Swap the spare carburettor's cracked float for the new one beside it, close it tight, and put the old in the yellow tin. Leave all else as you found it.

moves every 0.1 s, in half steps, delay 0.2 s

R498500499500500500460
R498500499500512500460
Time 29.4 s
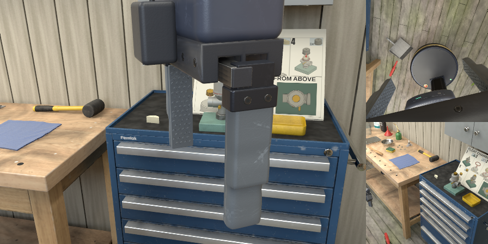C520 R500529307499600500530500405110e418463292

R498500499501530498460
R498500499502550497460
R497500498502566497460
R497500498504576498463
R497500498504580498500
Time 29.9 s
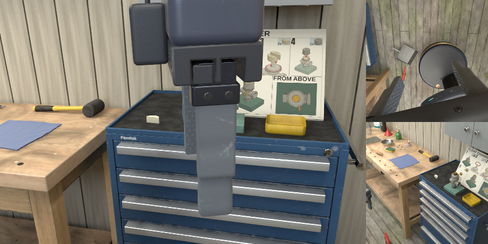C520 R500529307501600501502501400074e417463291

R497500498504580498500
R496500499504580498500
R496500499504580498500
R498500499507580498500
R497500498507582498500
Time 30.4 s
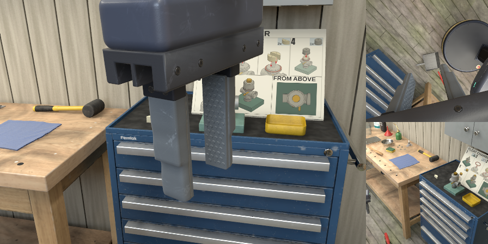C520 R499530307503600503433504426042e415463291

R497502498507580501500
R497500498507578501500
R497500498508580499500
R496500499508580499500
R497502498510580500500
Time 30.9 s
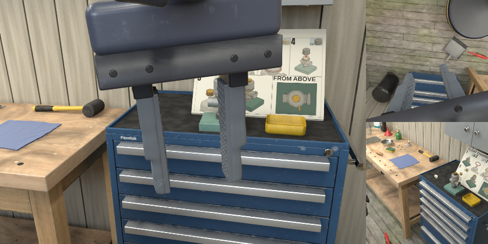C520 R499530307507600505400507494042e413462290

R498500499510580500500
R497500498509580502500
R497500498509576502500
R498500499510568500500
R498500499507552501500
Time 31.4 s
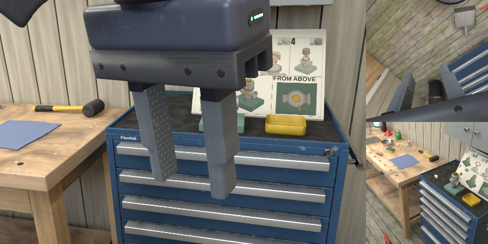C520 R498530306510599506424504565042e410462290

R498500499504536501500
R498500499504522501500
hold
R498500499500502500500
hold
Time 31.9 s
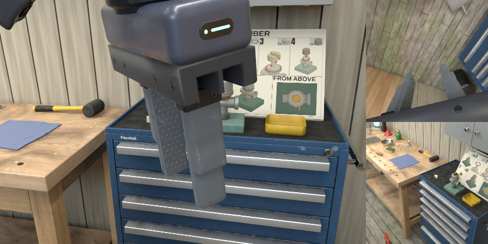C520 R498530306512599508453499588042e408462290

hold
B501499502
B503496508
B505492516
B508488524
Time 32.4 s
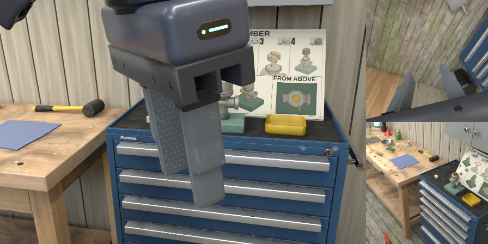C520 R498531307512599507453499588042e408462290

B511485532
B513481540
B516478546
B518475552
B521472559
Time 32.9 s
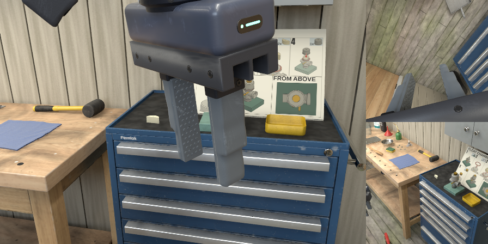C520 R502531314511599509443499582042e414462287

B523470565
B525468570
B526466574
B527464577
B528463579
